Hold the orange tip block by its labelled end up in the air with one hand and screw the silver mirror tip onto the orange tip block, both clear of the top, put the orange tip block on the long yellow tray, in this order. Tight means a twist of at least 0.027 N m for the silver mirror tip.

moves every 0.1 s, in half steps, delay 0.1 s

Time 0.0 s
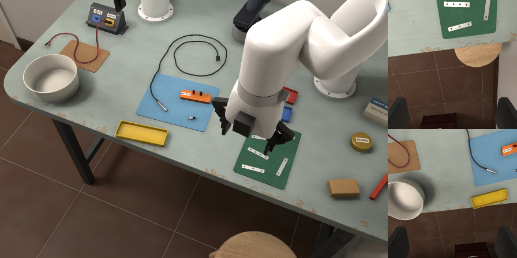C556 R449645434500600500586500449089e428595537 L530670354500600500586500449089e618588410

hold
R507506497500504500500
R520516490500510500500
R539532480500518500500
R559548469500528500500
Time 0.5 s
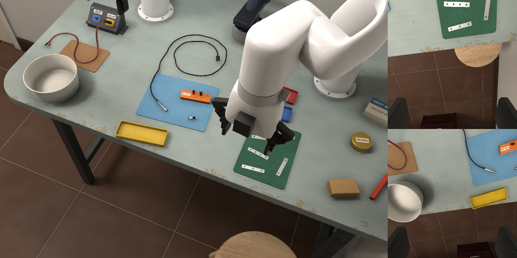C556 R452647432500600500584500445089e429595536 L530670354500600500586500449089e618588410

R579566461500538500500
R593582453500544500500
R599590451500546500500e574466437
R599596451498548501500
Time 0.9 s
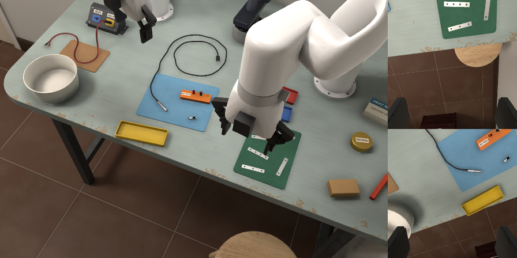C556 R468661424500600501566501425089e439588528 L530670354500600500586500449089e618588410

R597600451497548499500
R597604451497546499500
R593604453497546499500
R590604452496544500500
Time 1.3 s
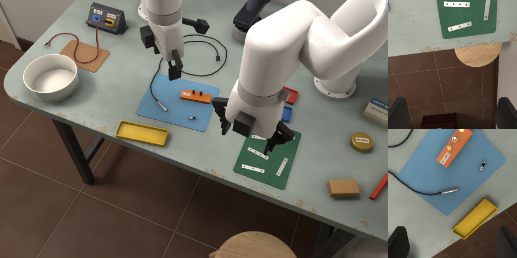C556 R488681414499600502538502407089e464583513 L530670354500600500586500449089e618588410

R579600455496540500500
R570592460497534499500
R554572469497528497500
R539552480497518497500
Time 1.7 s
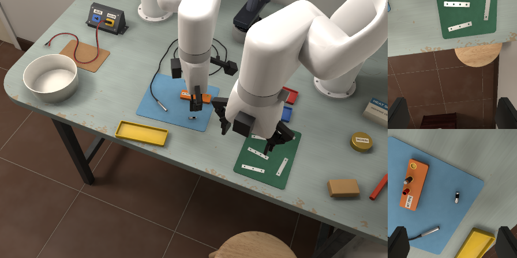C556 R503700406499600502512502401089e496590501 L530670354500600500586500449089e618588410

R521528487497510497500
R510512494
hold
hold
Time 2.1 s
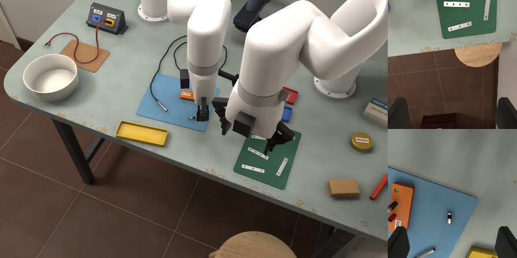C556 R508705404500600501506501400089e502595497 L530670354500600500586500449089e618588410

hold
R496506502500500500486
R493512503500500500473
R485520506
R485526506500500500460e509508496
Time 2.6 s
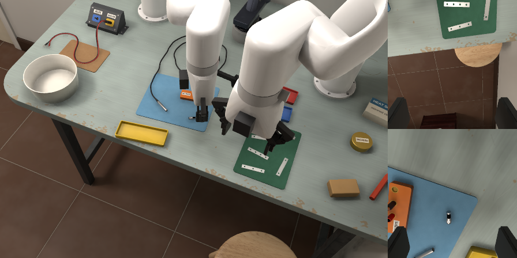C556 R507706404500600500506500400088e502595497 L530670354500600500586500449089e618588410

R486528503
R492524501500500500460
R494518500
R499518503500502500465
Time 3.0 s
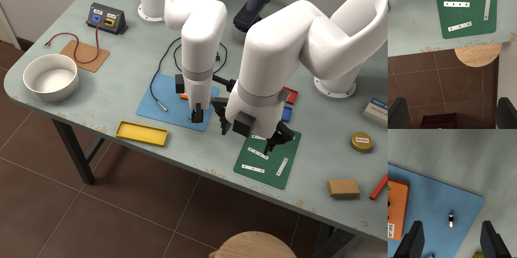C556 R504711405500600500506500400057e504596495 L530670354500600500586500449089e618588410

R500518500
R500518500498500501477
R500520500
R501522502
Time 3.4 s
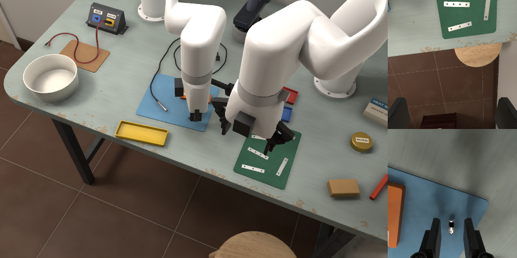C556 R504715405500600500505500400021e505598494 L530670354500600500586500449089e618588410

R497520499
R500514500
hold
R502502499
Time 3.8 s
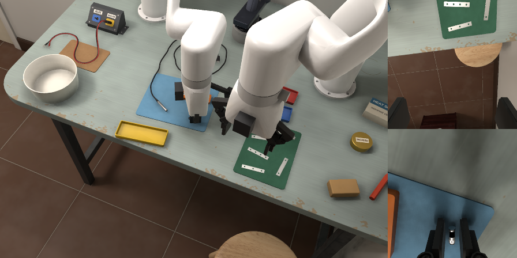C556 R504719405500600500505500400016e506599492 L530670354500600500586500449089e618588410

R500502500500500500484
hold
hold
hold
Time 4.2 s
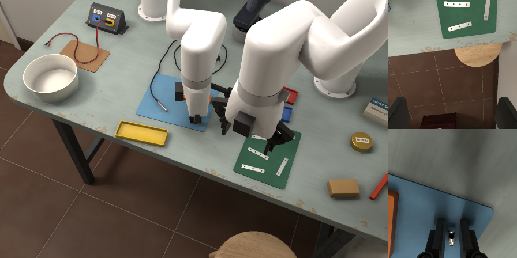C556 R504719405500600500505500400016e506599492 L530670354500600500586500449089e618588410

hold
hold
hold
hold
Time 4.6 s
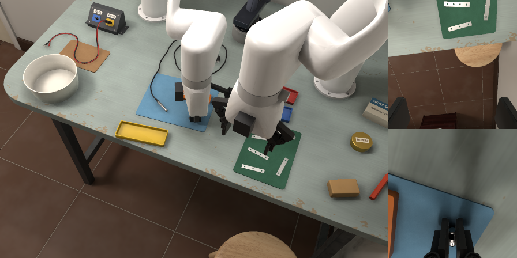C556 R504719405500600500505500400007e506599492 L530670354500600500586500449089e618588410

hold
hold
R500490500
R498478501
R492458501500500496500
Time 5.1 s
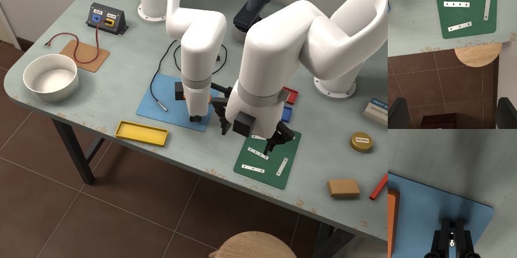C556 R504718405500600500505500400006e505599492 L530670354500600500586500449089e618588410

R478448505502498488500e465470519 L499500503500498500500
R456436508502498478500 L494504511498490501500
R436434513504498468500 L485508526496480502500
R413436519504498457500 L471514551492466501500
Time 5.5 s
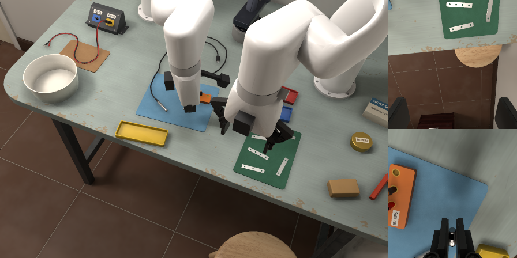C556 R498707406510600500506500400007e498593496 L529671355500600499588500453089e618588411

R400440524505496450500 L461520568488450503500
R390446526506496446500 L450528590484436502500
R389442524505496444500e452504472 L445534598482426503500
R385442526506496441500 L439540610481424501500
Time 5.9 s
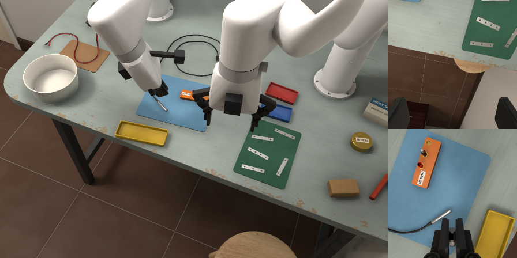C556 R478696411542591504509501400006e480587498 L521675370500600490599499489089e613584420

R385440526506494441500 L442544606482422499500
R385442526506494441500 L444546605483422496500
R389444524507494443500 L443548604482424494500e391520612
R397450523508496447500 L444552601484426492500e387540614
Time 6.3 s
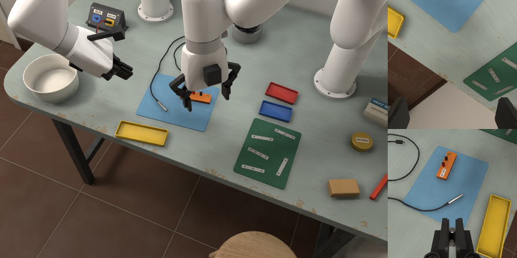C556 R455684416572568509512499401006e472592486 L509684392510597480591499542089e597583436

R411458520507496454500 L444558601487426490500
R434470514505496465500 L447560602489428489500
R456480509503498477500 L452562598490430487500
R478490505503498486500 L453556591493438488500
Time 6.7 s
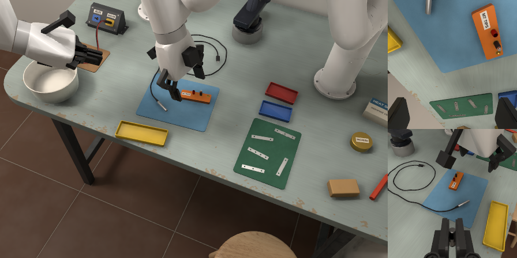C556 R439676420588546513514500401006e456603473 L498696412528594481557500582089e575594458

L461550574495446489500
L471534551497460493500
L480524534500474494500
L489508515501486497500
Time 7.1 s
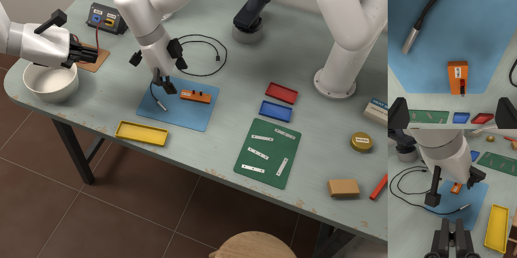C556 R437675420590542514515500401006e452606471 L491705426540591489526500596089e560608466

L497502503
L499498498501500502500
hold
hold
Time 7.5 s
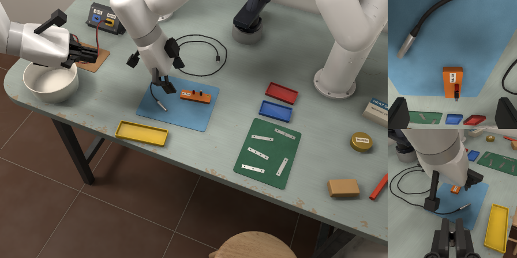C556 R437675420590542514515500401006e452606471 L490706427541591491522500597089e558611466

L502502499500500500488
L504508498500500500477
L508516499
L510522498500500500467e501498497
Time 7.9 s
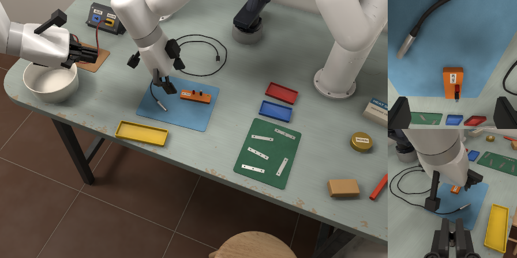C556 R437675420590542514515500401006e452606471 L490707427541591491523500597084e558610466

L512524497
L511524495500500500472
L514528498
L513528499500500500484
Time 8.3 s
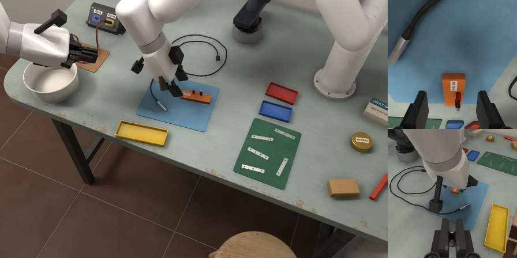C556 R437675420590542514515500401006e452606471 L493712427541591491523500597049e558611466

L514526497
L511522495
L508518499
L506512500
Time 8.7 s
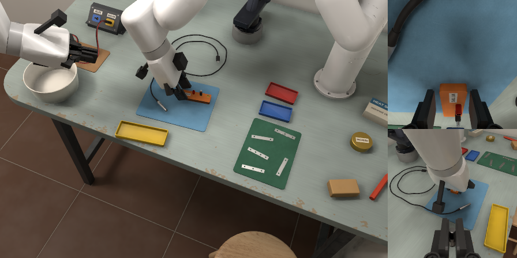C556 R437675420590542514515500401006e452606471 L495717426542590491522500597038e558611467

hold
L502502499
hold
L500500500500500500462
hold
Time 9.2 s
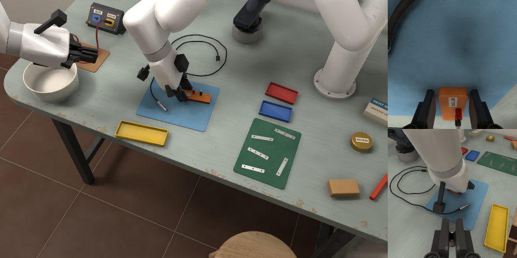C556 R437675420590542514515500401006e452606471 L496718426541591491522500597038e558612467

hold
hold
hold
hold
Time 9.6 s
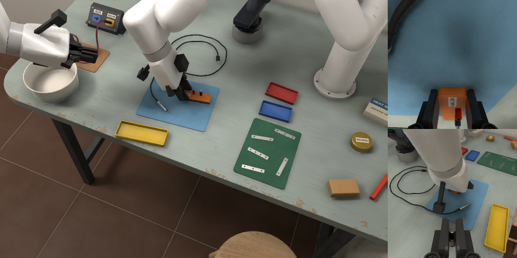C556 R437675420590542514515500401006e452606471 L496718426541591491522500597030e558612467

hold
hold
L500490500
L500478500500502500500
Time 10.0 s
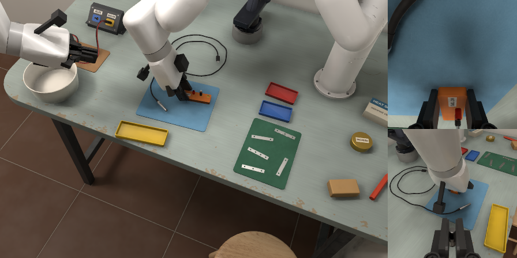C556 R437675420590542514515500401006e452606471 L496718426541591491522500597029e558612467

L498460496500512500500
L499450492500524500500
L497444486500546500500
L494444481500566500500e542458496
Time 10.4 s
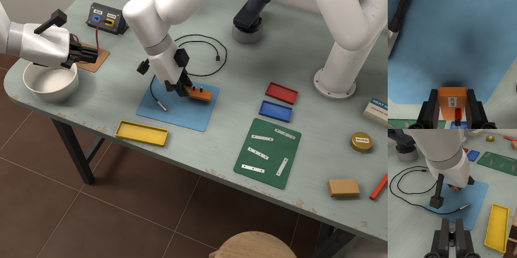C556 R437675420590542514515500401006e452606471 L496711426540591488530500595029e561608467

L495450476498584501500e553452491
R502500499 L493454473498598501500e561446486
R513498490500500496500 L493458473497604499500e568444476
R528498478502500488500 L490456472498606501500
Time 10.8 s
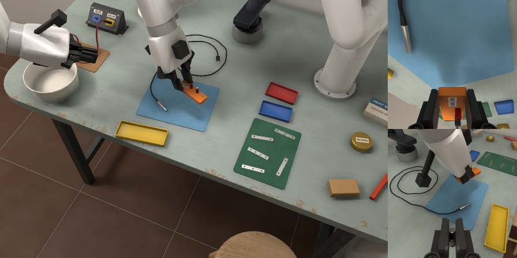C556 R438675420590542514515500401006e452606471 L495701421528591469575500566029e571599465

R552498457502500480500e499526477 L490458472498606501500
R571496441503502471500e499536470 L491458473500606500500
R591494426504500464500e499542466 L492460475500608500500
R602494421507500458500e497546467 L492460475500606500500
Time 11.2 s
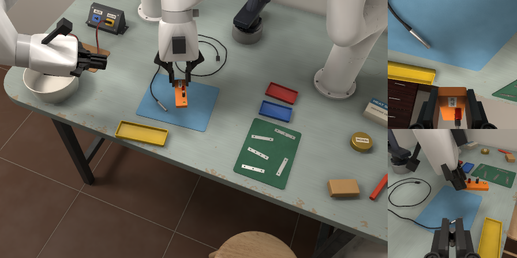C556 R447674412594531514515500401006e452610467 L493692415499591458600500497029e586587454

R601498430506502463500e506540472 L494466481500594500500
R593502447503502471500 L494470485500578500500
R576506469501502480500 L497476486500556500500
R562510487502502488500 L498484490500538500500
